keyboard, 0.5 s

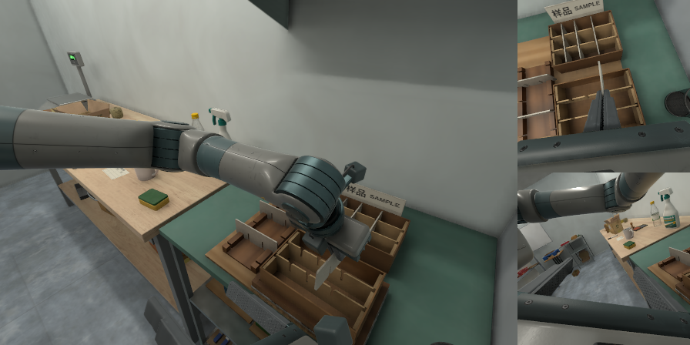R -100 343 221, -71 13 69, 62 56 54, 128. L 148 417 365, 34 87 36, 71 1 -70, 2. Camera 573, -2 51 86, 100 4 0

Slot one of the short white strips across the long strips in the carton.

L> d5 f9 s3 q2 x2
